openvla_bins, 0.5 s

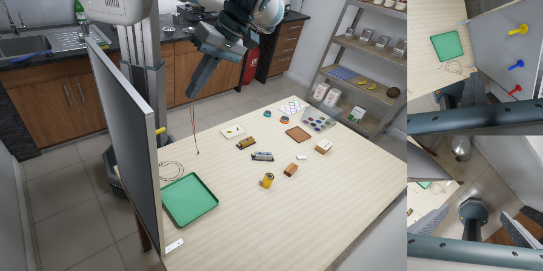R -475 -387 597, -8 74 67, -95 -26 18, 128. L -31 -111 609, -49 69 54, -74 0 -67, 0. Camera 796, 7 -74 -67

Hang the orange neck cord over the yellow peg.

128 128 128 128 128 128 255 114 149 83 97 106 125 0
